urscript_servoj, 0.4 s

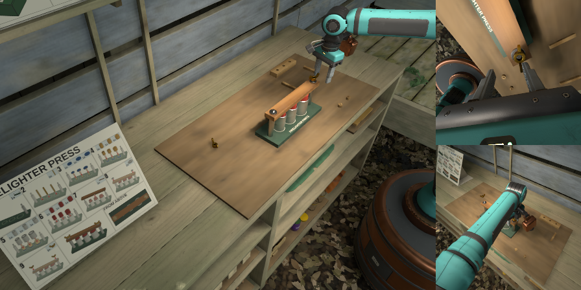R joints 2 0 100 1 79 120, 661 -21 176, 1 2 -100, 84 -54 0, 53. Camera 513 1213 960, 31 -64 -70, -90 -44 0
servoj([0.0400, 0.0053, 1.7419, 0.0163, 1.3862, 2.0948])
rq_move(132)

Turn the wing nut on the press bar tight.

servoj([-0.0029, -0.0147, 1.7644, 0.0136, 1.3835, 1.8488])
rq_move(133)
